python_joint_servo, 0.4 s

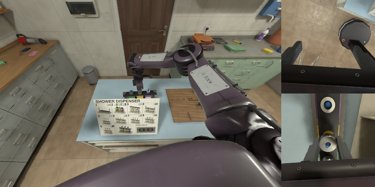R joints 93 14 -122 59 -68 16 -125, 598 -162 166, -1 -6 -100, -99 14 0, 35. L joints 17 137 -17 112 -76 43 103, 326 484 457, 0 0 -100, 0 -100 0, 110. Torso joints 909. Base. Head -17 52. Camera 127 -20 753, 59 -19 -79, -30 -95 0
right.servo_j([1.631, 0.252, -2.122, 1.027, -1.182, 0.281, -2.184])
right.gripper.move(0.035)
left.servo_j([0.294, 2.388, -0.297, 1.951, -1.321, 0.748, 1.799])
left.gripper.move(0.110)
torso.move(0.909)
base.move(0.000, 0.000, 0.000)
head.move(-0.304, 0.906)

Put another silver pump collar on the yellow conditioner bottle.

right.servo_j([1.610, 0.257, -2.089, 1.007, -1.209, 0.266, -2.049])
right.gripper.move(0.000)
left.servo_j([0.293, 2.388, -0.296, 1.950, -1.321, 0.748, 1.799])
head.move(-0.301, 0.906)
